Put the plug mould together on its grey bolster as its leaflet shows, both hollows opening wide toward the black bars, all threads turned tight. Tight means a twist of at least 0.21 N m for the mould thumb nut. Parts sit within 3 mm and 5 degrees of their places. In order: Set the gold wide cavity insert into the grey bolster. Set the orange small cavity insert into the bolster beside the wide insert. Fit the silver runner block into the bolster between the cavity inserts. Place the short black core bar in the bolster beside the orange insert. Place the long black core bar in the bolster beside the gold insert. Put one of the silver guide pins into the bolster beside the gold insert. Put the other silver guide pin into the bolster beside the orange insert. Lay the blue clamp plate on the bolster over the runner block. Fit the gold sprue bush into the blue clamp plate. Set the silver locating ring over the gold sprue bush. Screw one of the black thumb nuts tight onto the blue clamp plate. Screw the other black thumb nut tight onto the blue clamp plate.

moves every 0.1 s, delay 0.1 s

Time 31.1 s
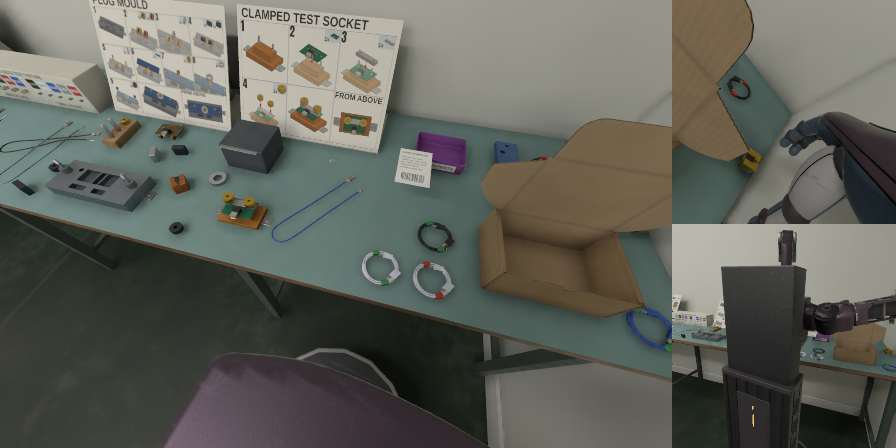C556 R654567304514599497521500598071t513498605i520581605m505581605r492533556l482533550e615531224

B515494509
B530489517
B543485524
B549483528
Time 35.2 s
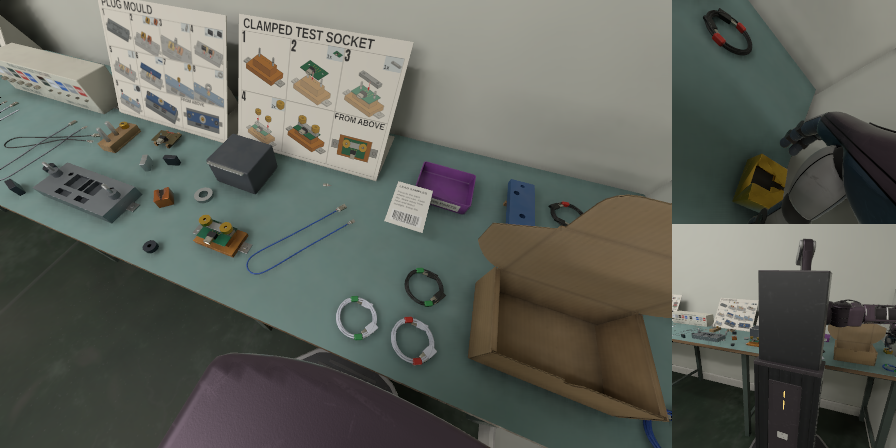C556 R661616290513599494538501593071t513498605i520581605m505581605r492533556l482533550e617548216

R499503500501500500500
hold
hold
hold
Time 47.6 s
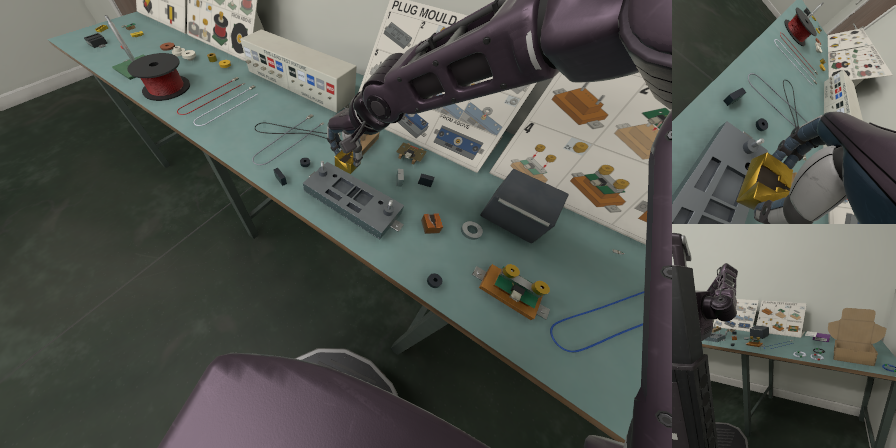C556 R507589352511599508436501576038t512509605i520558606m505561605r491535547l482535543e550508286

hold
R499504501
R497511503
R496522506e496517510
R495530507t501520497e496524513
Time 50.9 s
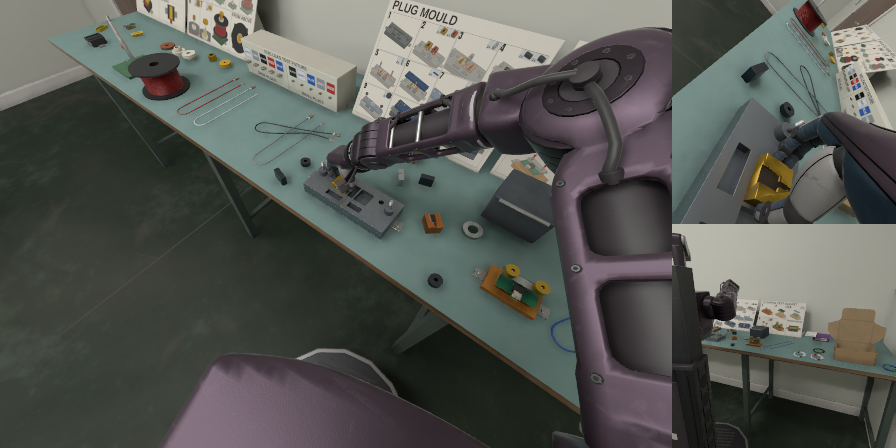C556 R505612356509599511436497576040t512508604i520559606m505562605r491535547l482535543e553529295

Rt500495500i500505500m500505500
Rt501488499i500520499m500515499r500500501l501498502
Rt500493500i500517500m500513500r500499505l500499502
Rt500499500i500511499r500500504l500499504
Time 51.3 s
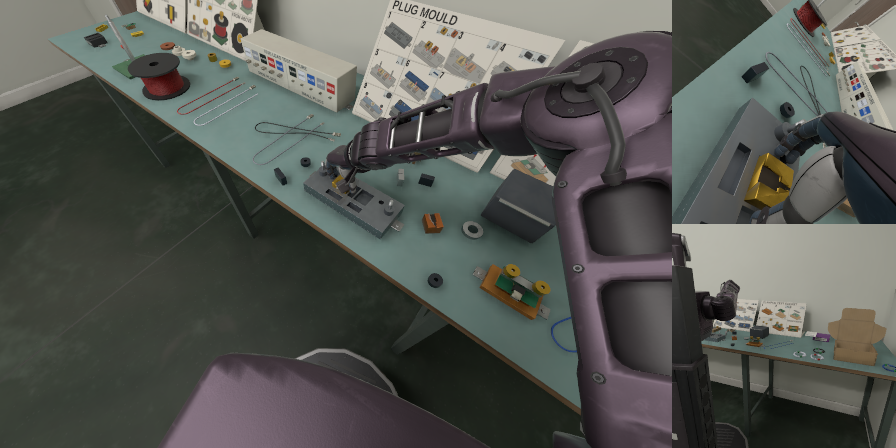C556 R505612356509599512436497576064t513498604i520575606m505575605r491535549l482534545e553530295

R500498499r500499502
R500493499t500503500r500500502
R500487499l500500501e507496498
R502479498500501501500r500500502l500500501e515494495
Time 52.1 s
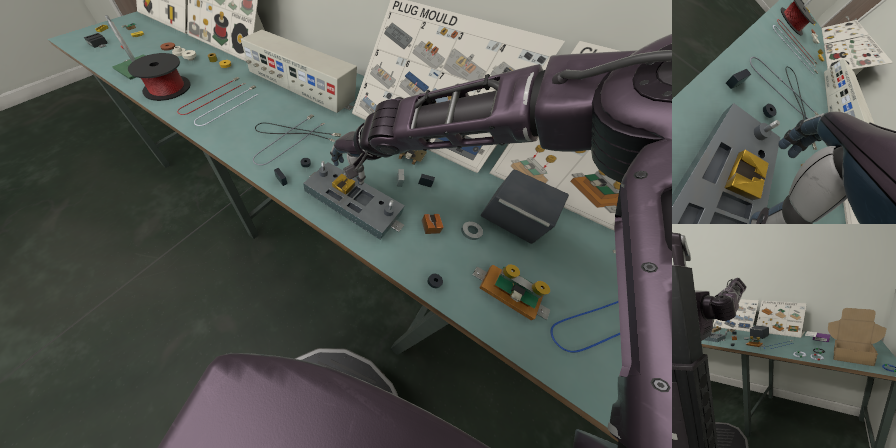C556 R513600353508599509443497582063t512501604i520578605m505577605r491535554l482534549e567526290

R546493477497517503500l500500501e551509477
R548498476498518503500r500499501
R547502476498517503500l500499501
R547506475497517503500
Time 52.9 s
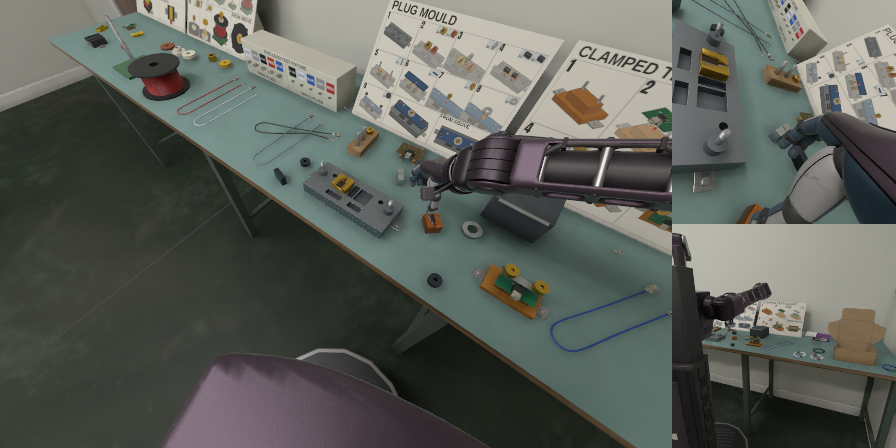C556 R551603334501600501487499599063t512501604i520578605m505577605r491534556l482533550e599532268

R519505490499507501500e511503486
R509502496e506503493
Re502501498
hold
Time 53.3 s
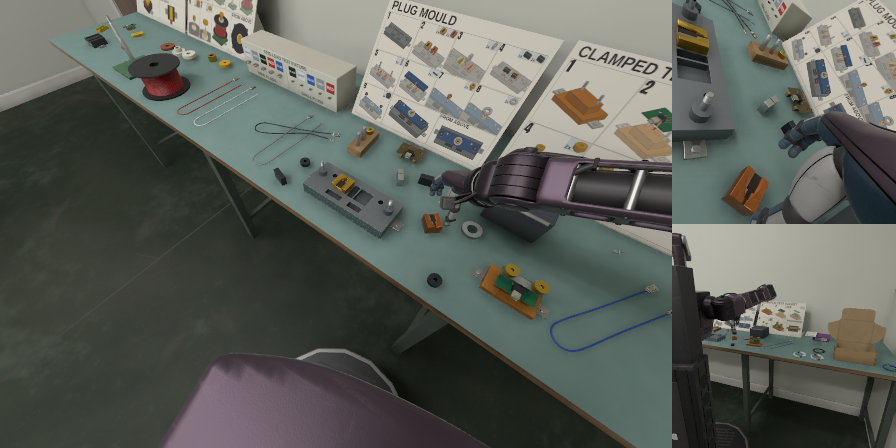C556 R556605331500600500494500600063t512501604i520578605m505577605r491534556l482533550e602534264

hold
R498500499500501500500
hold
R499500499500500500500
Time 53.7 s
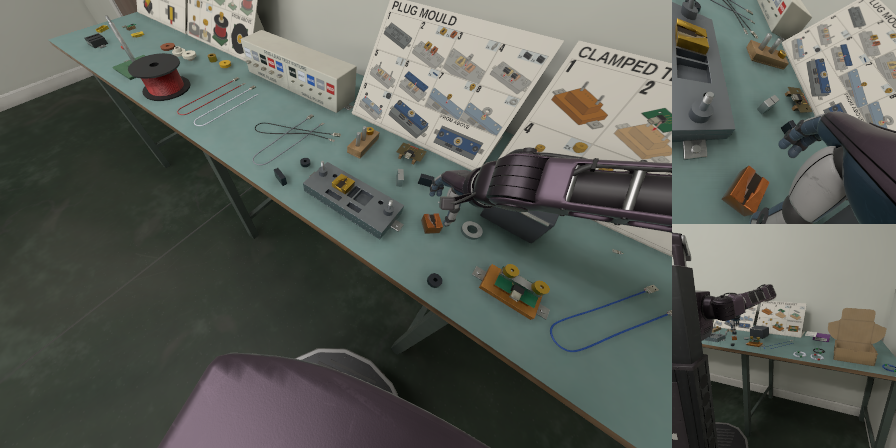C556 R556605331500600500495500600063t512501604i520578605m505577605r491534556l482533550e602534265

R499502500t500506500i499494500m500495500
R499507499
R498514499i500495500m500495500
R498520499t501511500i500494501m500495500r500500499l501500499
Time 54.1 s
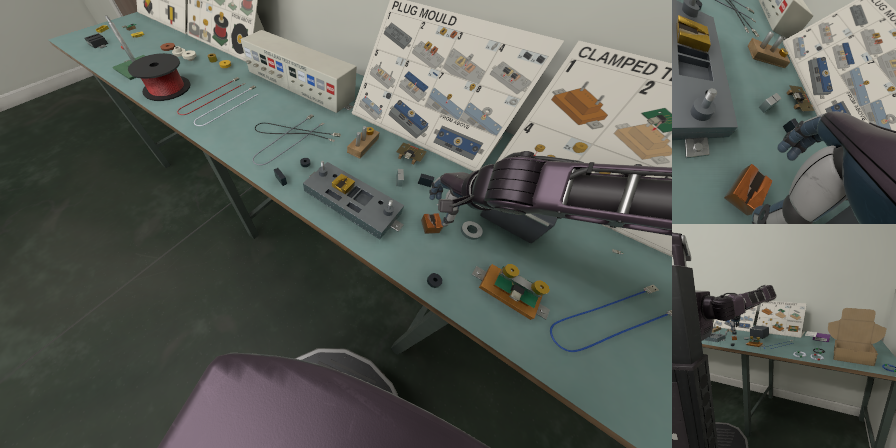C556 R556608331500600500494500600053t512507604i520572605m505572605r491534556l482533550e602536265

R498522499t500501500i500499500m500499500r500501500l501500500
R498521499r500501500
R499516499r500500501
R499510500
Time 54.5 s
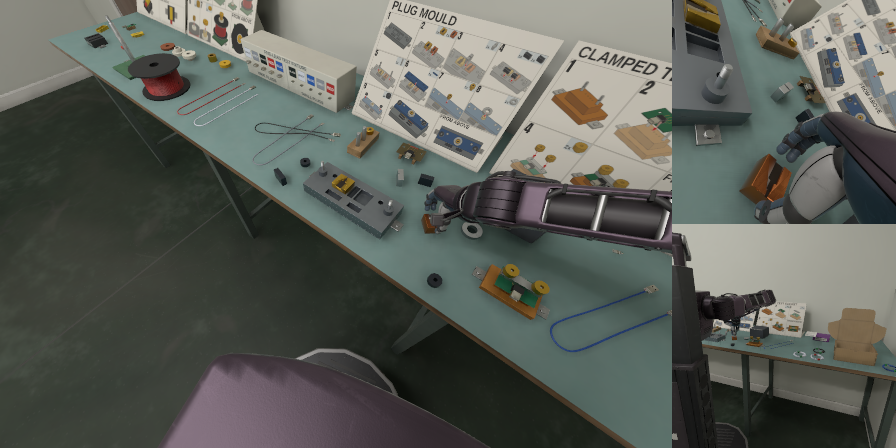C556 R556616330500600500494500600050t512508604i520571605m505571605r492534556l482533550e602542266

R499504500
hold
R499500499
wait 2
Rt500506500i500495500m500495500
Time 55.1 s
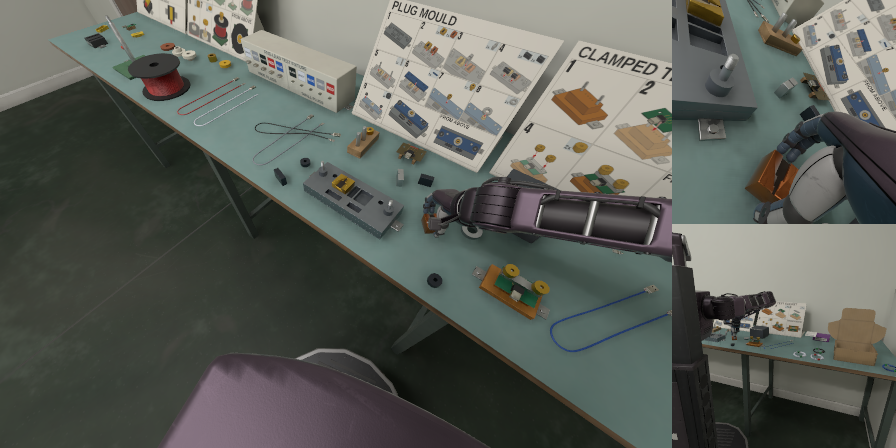C556 R556618330500600500494500600051t512508604i520571605m505571605r492534556l482533550e602544267

hold
Ri500495500m500495500
Rt500504500i500495500m500495500
Rt500504500i500495500m500495500
Rt500504500i500500501m500495500
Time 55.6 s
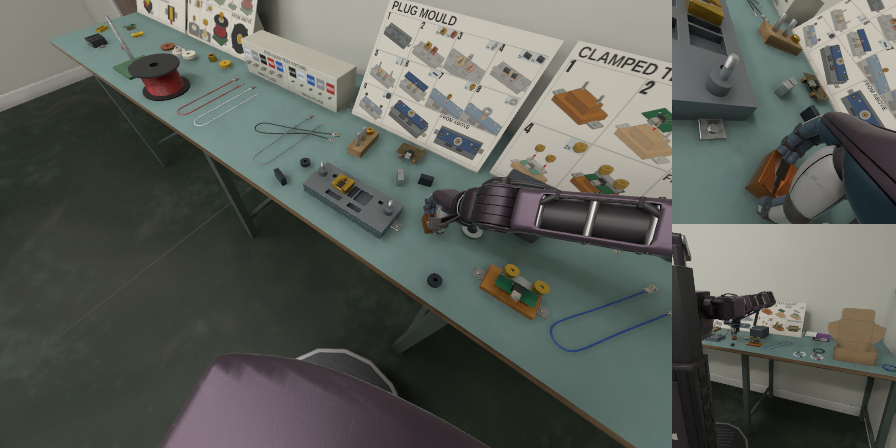C556 R556618330500600500494500600036t513515604i520564605m505564605r492534556l482533550e602544267

Rt501500500i500500501m500499500
Rt501507499i500497499m500497499r500500499l500500499
Rt501514497i499492498m500494498r500500497l500500498
Rt501518496i499491498m500492497
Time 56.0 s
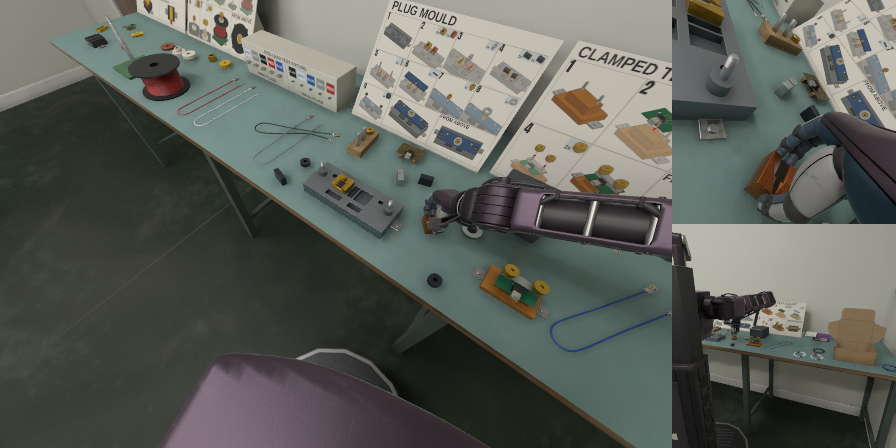C556 R556618330500600500494500600034t513516604i520563605m505563605r492534554l482533549e602544267

R499498500r500500497l501500498
R499493500t500518496i499491498m500491497l501500498
R498486499500499500500r500500498e500487498
R495476495500494500500r500500498l500500498e501477494
R492468491500486500500
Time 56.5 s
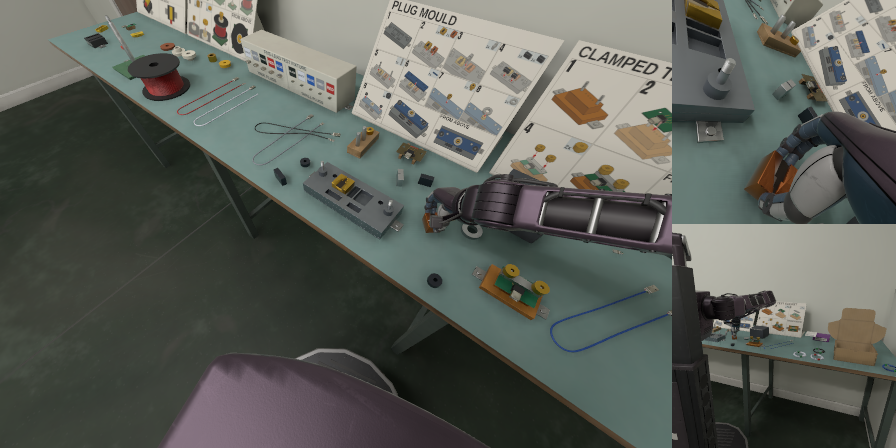C556 R555614330500600500493500600033t512517604i519562605m505562605r492534552l483533546e602539266

R489465486500477500500t502518496r500500498l500500498
R486469481500470500500e503472484
R485478479500467500500e507488484
R484485479500466500500r500501498l500501499e507499488
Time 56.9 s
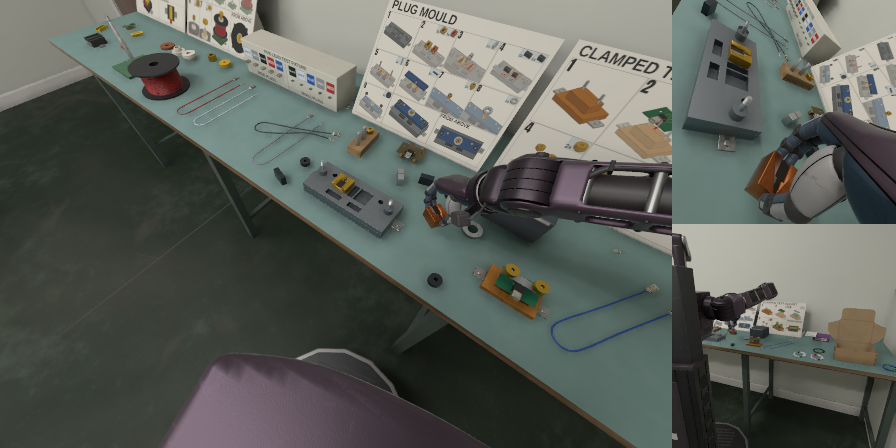C556 R551602324500600500460500591033t512517604i519562605m505562605r492533550l482533544e604529259

R484492479500465500500
R483495478500464500500
R483497478500464500500
R483497478499464500500
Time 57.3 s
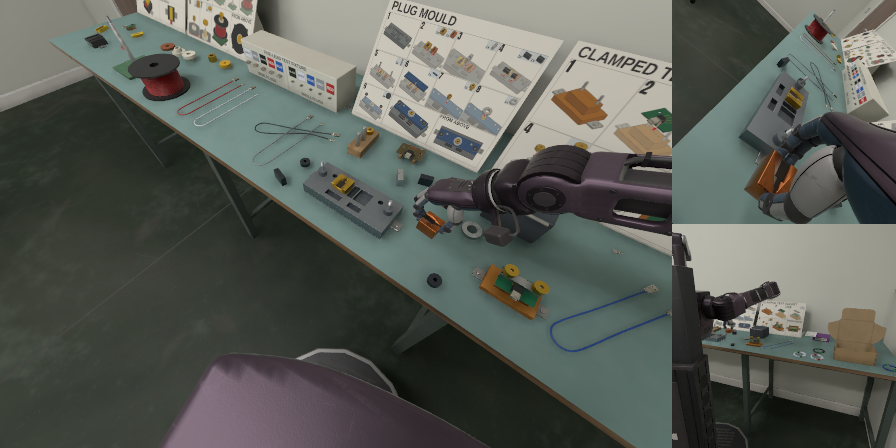C556 R545599315501600500421500561033t513517604i519562605m505562605r492534548l482534544e606532257

R483497478499464500500
R483497478500464501500
R483497478500464501500e496513511
R484497478500465500500e492509515
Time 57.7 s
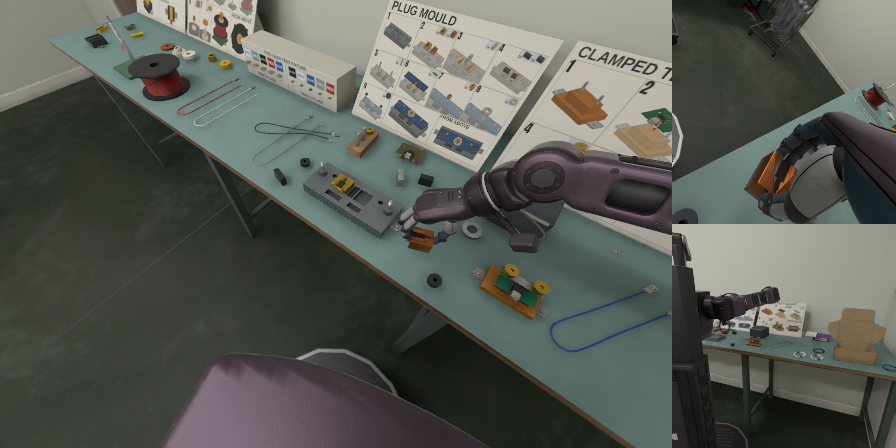C556 R538598306500600500401500515033t513517604i519562605m505562605r492534548l482534544e606539260

R484497478499465500500e490506517
R483497478499464500500e488506519
R483497478500465500500e487503519
R484497479500466500500e483497521
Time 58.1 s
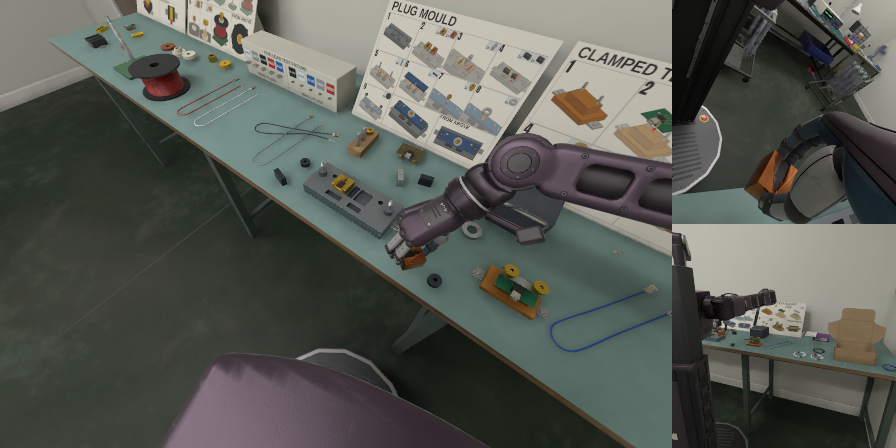C556 R532597297500600500406500465033t513517604i519562605m505562605r492534548l482534544e601541268

R485496479500467500500e481494521
R486497481500469500500
R488497485500476500500
R492498490500484500500e488495511
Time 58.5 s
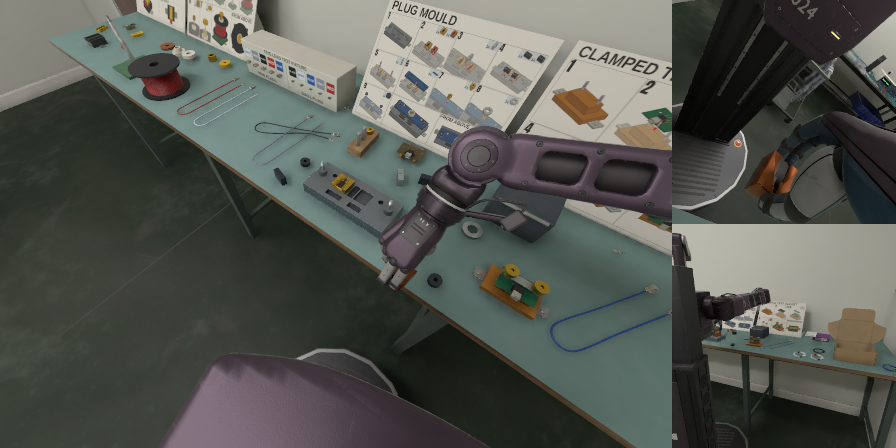C556 R527596289500600500431500427033t513517604i519562605m505562605r492534548l482534544e595540275

Re493492505
R498499498500498499500
hold
hold
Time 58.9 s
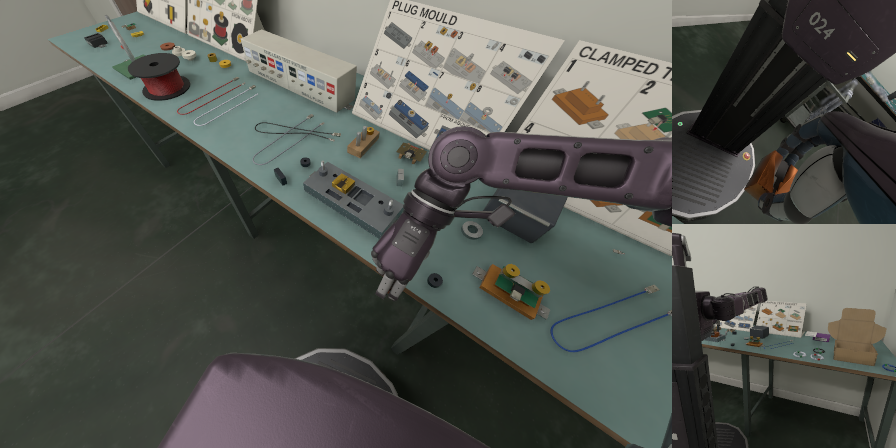C556 R525595288500600500439500420033t513517604i519562605m505562605r492534548l482534544e593537277

hold
R499499500
Rt501518496i500492499m499491498r500501499l500501499
hold
R499500500
hold
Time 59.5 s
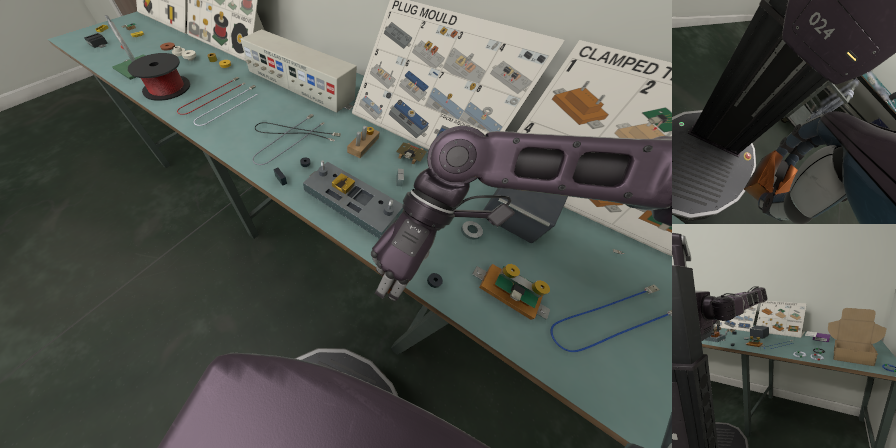C556 R525596288500600500439500421033t513517604i520563605m505562605r492535547l482535543e593538277

R498499500
hold
hold
R499499500 B503501500
B511506500
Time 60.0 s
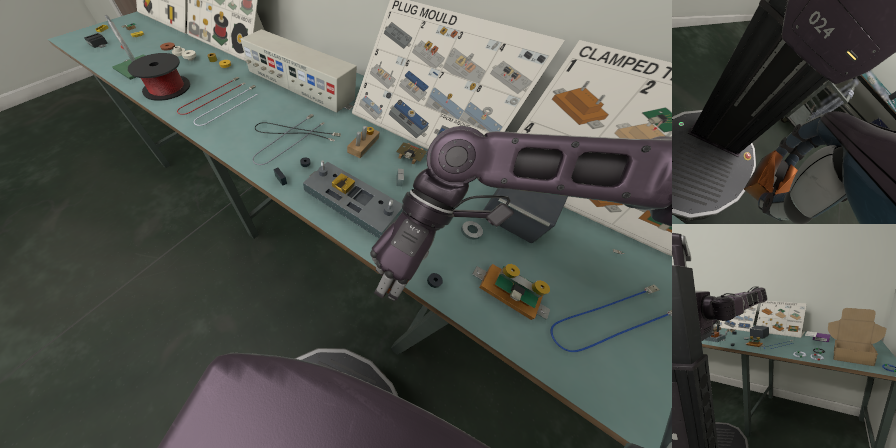C556 R525596288500600500439500421033t513517604i520563605m505562605r492535547l482535543e593538277

B522514499
B533521498
R498500504499500500500 B542527498
B549531498
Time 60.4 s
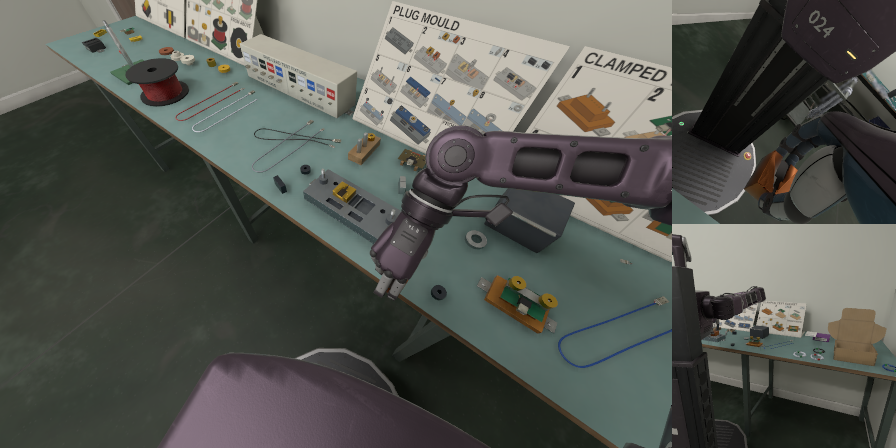C556 R525596288500600500439501421033t513517604i520563605m505562605r492535547l482535543e592538281

B552533498
B553533498
B552532498
R499499500 B547529498
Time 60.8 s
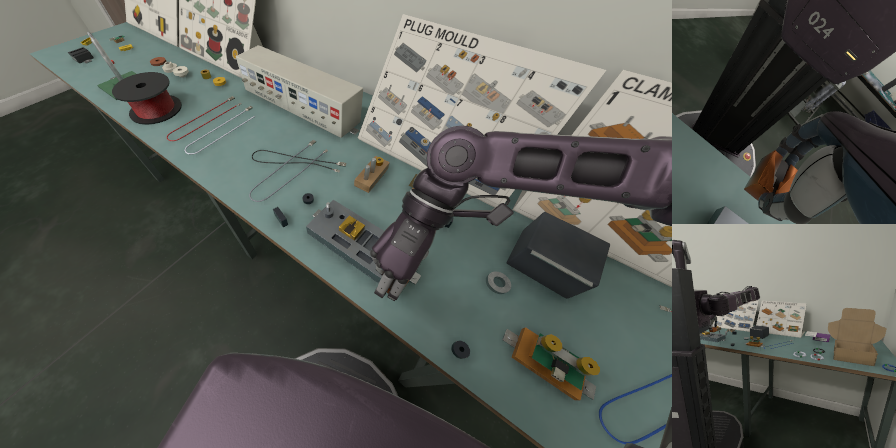C556 R525596288500600500439500421033t513517604i520563605m505562605r492535547l482535543e592538280

B540525499
B529519499
B519512499
hold
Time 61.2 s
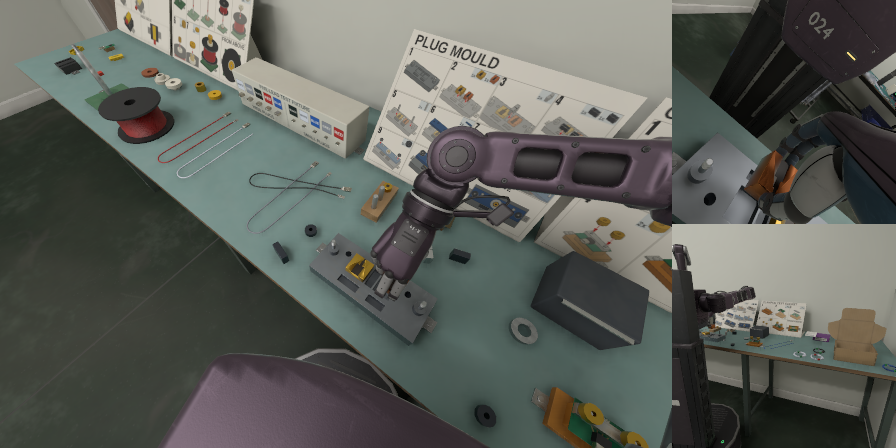C557 R525596287500600499439500421033t513517604i520563605m505562605r492535547l482535543e593538276

hold
hold
hold
hold
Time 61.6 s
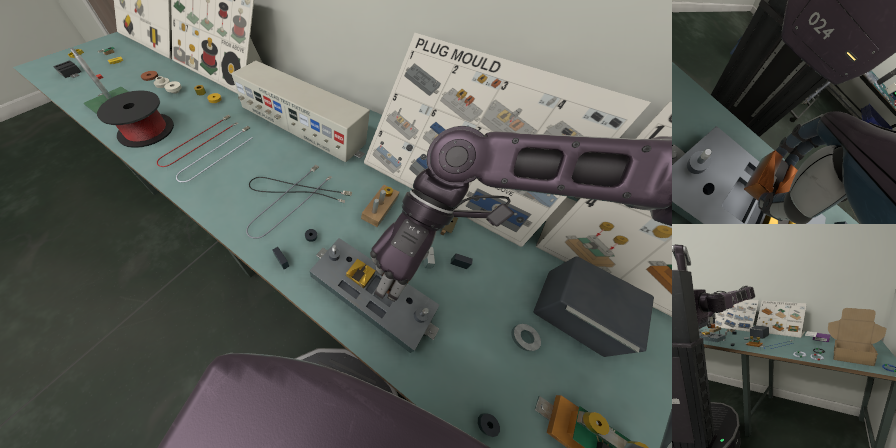C556 R525595288500600500439500421033t513517604i520563605m505562605r492535547l482535543e593538277

R498506503
R498513503
R498522503
R498527504
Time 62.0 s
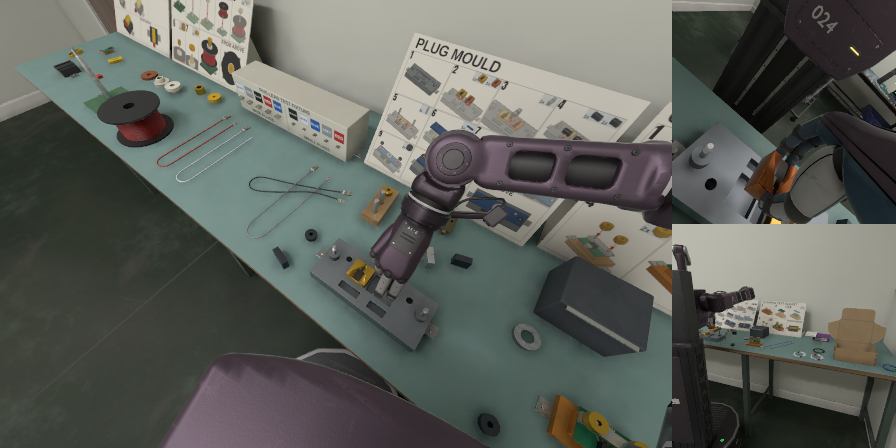C556 R525599289500600500439500421033t513517604i520563605m505562605r492535547l482535543e592541278

R498523503
R498515501e497506503
R499507499
hold
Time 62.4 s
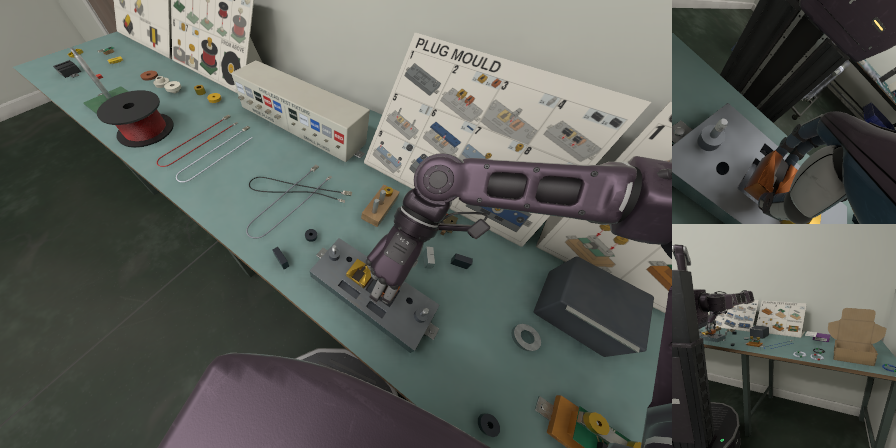C556 R525608290500600499439500421033t513517604i520563605m505562605r492535547l482535543e591545279

hold
hold
hold
R499500499501500500500
R499501498
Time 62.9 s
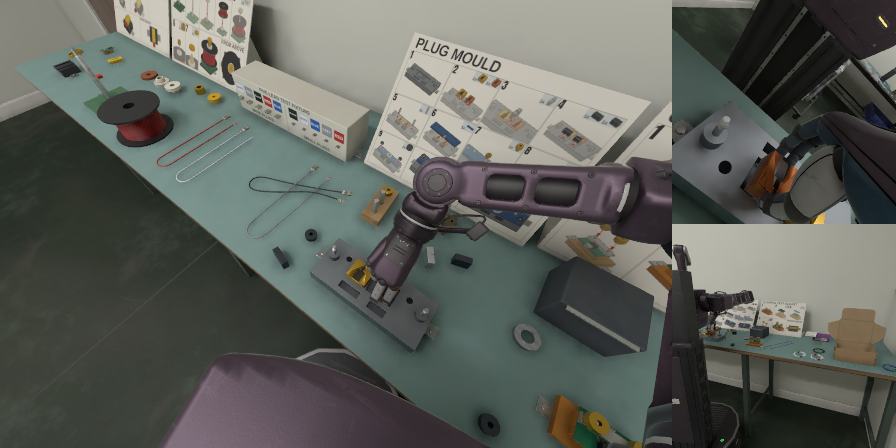C556 R525608290500600500439500421033t513517604i520563605m505562605r492535547l482535543e591545279

R499501497
R499501498
R498502499
hold
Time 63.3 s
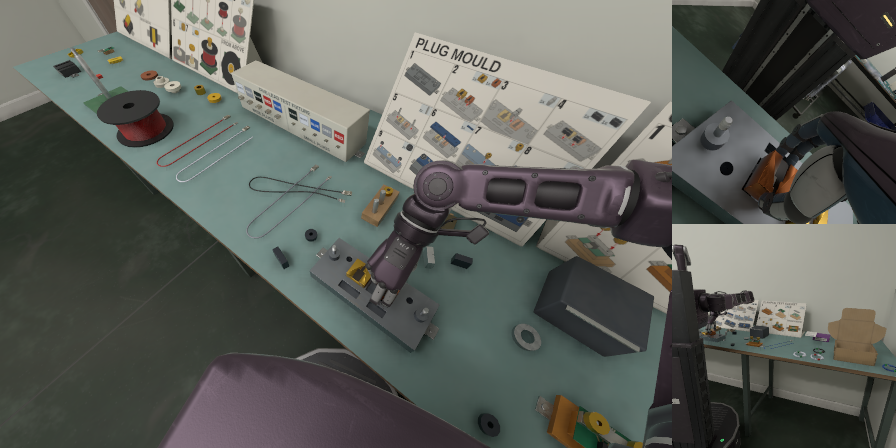C556 R525610289500600501439500421033t513517604i520563605m505562605r492535547l482535543e591546279

R497501499
R497502499
R498503499
R498503500
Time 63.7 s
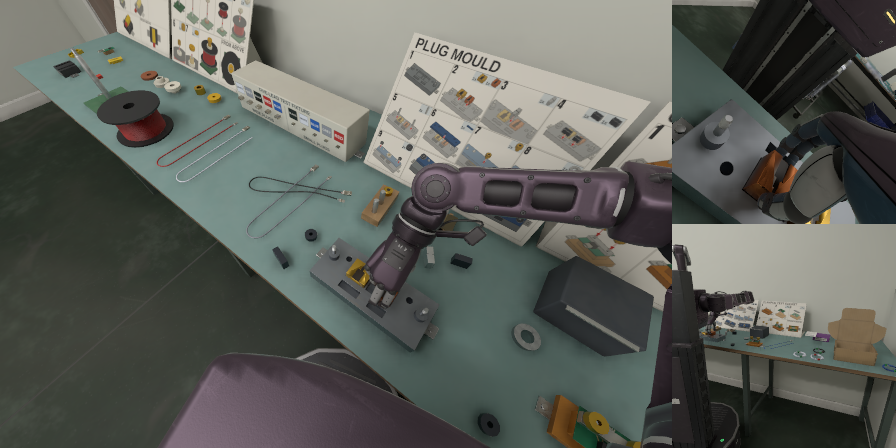C556 R525611289500600501439500421033t513516604i520562605m505562605r492535547l482535543e591547280

R499504500
R499504500
R499504500
R499503500
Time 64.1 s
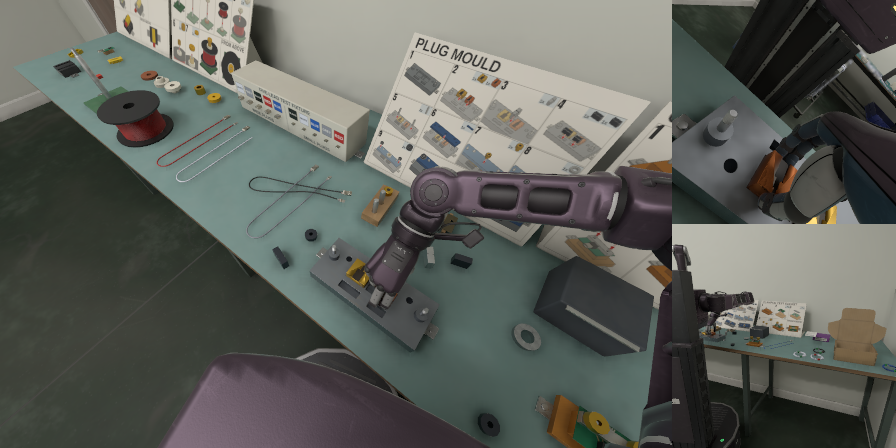C556 R525613289500600500439500421033t513517604i520562605m505562605r492535547l482535543e591548280

R499502500
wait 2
Rt500509498i499496499m500495498
Rt500499500i500499500m500499500
Rt500498500i500502500m500502500
Rt500496500i500504500m500504500
Rt500495500i500506500m500506500r500500501l500500501
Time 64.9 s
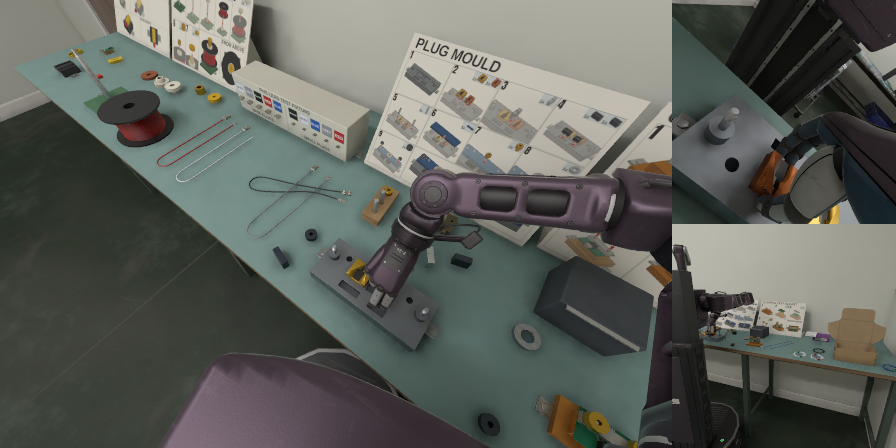C556 R525613289500600501439500421038t513514604i520564605m505564605r492535547l482535543e591548280

Ri500506500m500506500r500499505l500498504
Ri500505500m500505500r500499504l500499503
R498494500l501498503
R498484500i500499500r500500502l501499504
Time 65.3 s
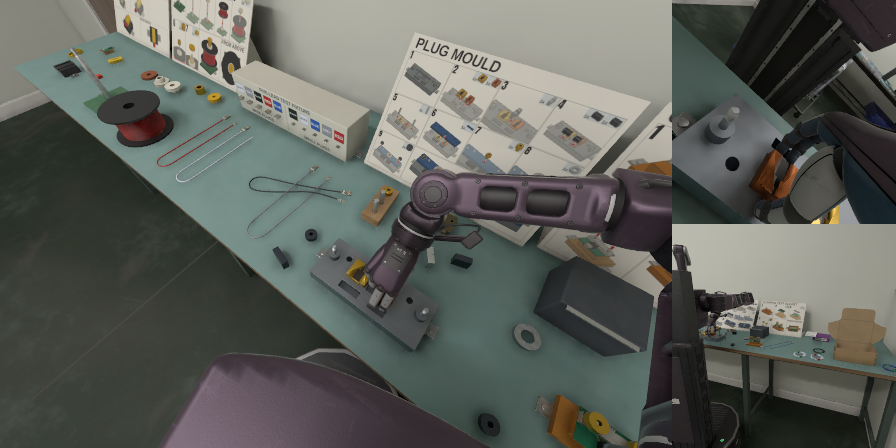C556 R525612289500600501439500421048t513510604i520570605m505570605r492534551l482533546e591548279

R499476500m500499500
R499474499r500500502e502482497
R499479499m500498500
R499490500500500499500r500500502
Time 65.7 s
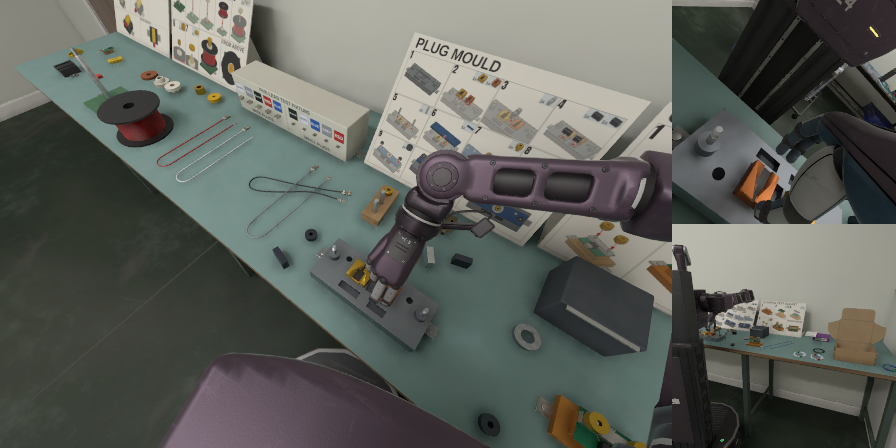C556 R525603289500600501439501421047t513510604i520569605m505569605r492534553l482532549e592542279

R499497500
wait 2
Ri500501500m500499500
Rt500496501i498506501m500491498
Rt500488501i496513501m499475483
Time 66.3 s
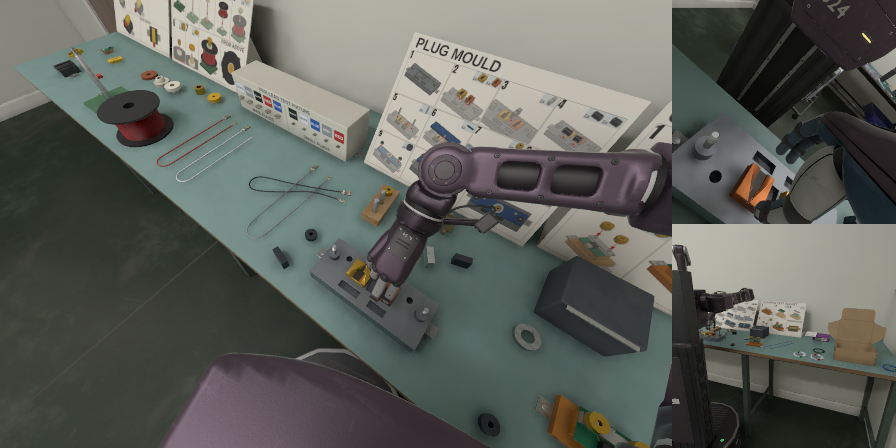C556 R525602289501600501439501421047t513509604i520570605m505568605r492534555l482532550e592541279

Rt500483499i495517499m500471467
Rt500485498i494512497m501481464
Rm501493476
Ri498503499m500499491
